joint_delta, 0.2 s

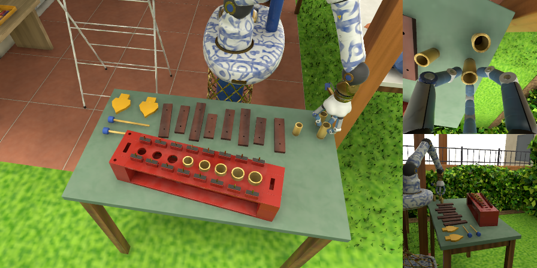R joints -58 47 -7 100 9 34 -32, 350 383 74, 0 0 -100, 21 98 0, 33, tips 0 -26 146, 20 12 146, -21 12 145. Torso joints 588. Base. Camera 1091 16 901, -60 -9 -79, -15 99 0

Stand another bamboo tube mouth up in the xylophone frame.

R501499500501500499499504t500499501i503501501m498501501
